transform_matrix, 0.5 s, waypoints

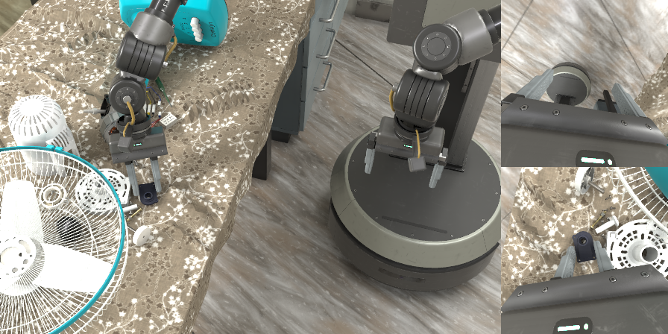R 609 -581 22, 41 23 -88, 49 -87 0, 35. L 521 -83 143, 0 0 -100, 0 -100 0, 110. Camera 1344 -108 1160, -59 -19 -79, -29 96 -2
right matrix: 0.772 0.487 0.409 0.609 0.428 -0.874 0.232 -0.581 0.470 -0.004 -0.883 0.022; gripper: 0.035
left matrix: 1.000 -0.001 -0.001 0.521 -0.001 -1.000 0.001 -0.083 -0.001 -0.001 -1.000 0.143; gripper: 0.110

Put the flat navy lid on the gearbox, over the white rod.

right matrix: 0.799 0.424 0.426 0.603 0.373 -0.906 0.203 -0.569 0.472 -0.003 -0.882 0.043; gripper: 0.000
